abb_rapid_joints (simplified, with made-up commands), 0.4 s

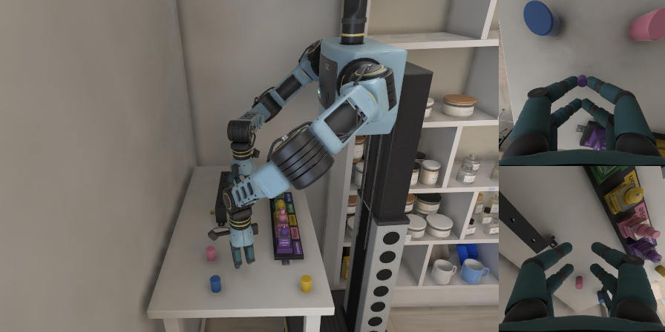R joints 45 12 -73 96 -132 97 110, 376 21 148, -2 1 -100, -81 59 2, 26, tips 18 -21 131, 19 21 131, -19 21 131, -19 -21 131. L joints 74 47 -122 99 -112 50 -15, 394 230 43, 0 0 -100, 20 -98 0, 8, tips 19 13 130, 19 -12 131, -19 -6 128, -19 6 128. Torso joints 896. Base. Camera 373 977 741, -1 -89 -46, -100 4 -4
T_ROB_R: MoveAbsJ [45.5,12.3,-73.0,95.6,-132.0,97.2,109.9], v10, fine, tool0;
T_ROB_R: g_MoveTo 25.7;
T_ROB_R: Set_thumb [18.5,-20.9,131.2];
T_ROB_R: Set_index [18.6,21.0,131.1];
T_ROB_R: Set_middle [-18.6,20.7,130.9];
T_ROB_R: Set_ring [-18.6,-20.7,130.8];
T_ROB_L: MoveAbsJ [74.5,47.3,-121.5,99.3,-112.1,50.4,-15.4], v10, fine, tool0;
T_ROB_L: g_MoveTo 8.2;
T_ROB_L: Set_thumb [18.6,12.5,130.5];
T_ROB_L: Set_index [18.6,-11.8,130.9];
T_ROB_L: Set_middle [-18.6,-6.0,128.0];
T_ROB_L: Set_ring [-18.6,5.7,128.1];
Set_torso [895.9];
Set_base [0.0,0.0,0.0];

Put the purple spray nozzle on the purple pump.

T_ROB_R: MoveAbsJ [46.1,14.5,-63.6,80.1,-133.4,92.5,123.5], v300, fine, tool0;
T_ROB_R: g_MoveTo 26.0;
T_ROB_R: Set_thumb [18.5,-21.0,131.3];
T_ROB_R: Set_index [18.6,20.5,131.0];
T_ROB_R: Set_middle [-18.6,20.6,131.0];
T_ROB_R: Set_ring [-18.6,-21.3,130.7];
T_ROB_L: MoveAbsJ [80.1,54.5,-121.2,123.3,-119.3,61.7,-0.6], v300, fine, tool0;
T_ROB_L: g_MoveTo 0.0;
T_ROB_L: Set_thumb [18.6,2.7,126.3];
T_ROB_L: Set_index [18.6,4.9,123.8];
T_ROB_L: Set_middle [-18.6,1.7,124.0];
T_ROB_L: Set_ring [-18.6,-2.0,124.0];
Set_base [-0.2,0.2,0.0];
